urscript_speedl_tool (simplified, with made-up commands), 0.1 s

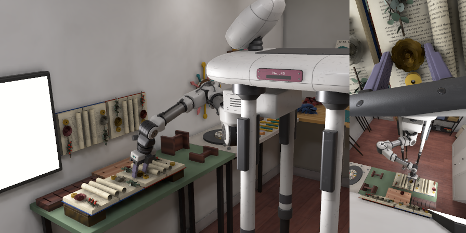R -187 636 1519, -26 94 22, 65 0 76, 50. Base. Camera 723, -1 25 97, 100 5 0

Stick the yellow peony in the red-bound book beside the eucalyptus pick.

speedl(in_tool([0.121, -0.002, -0.086, 0.00, 0.00, 0.00]), a=5)
rq_move(140)
set_base([0.000, 0.000, 0.00])
